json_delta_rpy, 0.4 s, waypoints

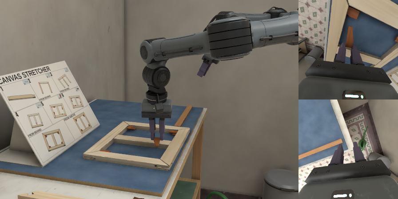R 577 -209 182, 42 4 -90, 9 -100 0, 32. L 457 423 71, 2 -10 -99, 91 42 -2, 19. Base. Camera -83 1345 460, 51 -82 -24, -85 -53 1

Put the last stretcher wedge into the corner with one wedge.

{"right": {"position": {"x": 0.2, "y": -0.2, "z": 0.1}, "rotation": {"roll": 0.1, "pitch": 0.1, "yaw": -0.1}}, "left": {"position": {"x": -6.3, "y": 19.4, "z": -4.7}, "rotation": {"roll": 5.2, "pitch": 1.2, "yaw": 6.2}, "grip": 0.16}, "base": {"forward": 0.0, "left": -0.1, "turn_left": 0.0}}
